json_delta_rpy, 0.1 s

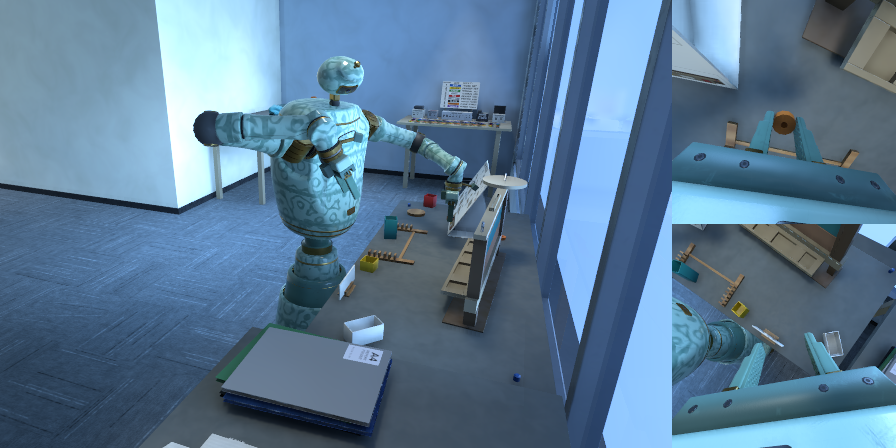R 326 -332 382, 25 40 -88, 84 -54 -1, 56. L 435 337 125, 0 0 -100, 24 -97 0, 28. Base. Camera 915 -1426 744, -47 81 -35, 86 51 2

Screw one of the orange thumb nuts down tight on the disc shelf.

{"left": {"position": {"x": 4.9, "y": 0.2, "z": 22.6}, "rotation": {"roll": 0.0, "pitch": -0.2, "yaw": 1.1}, "grip": 0.17}}
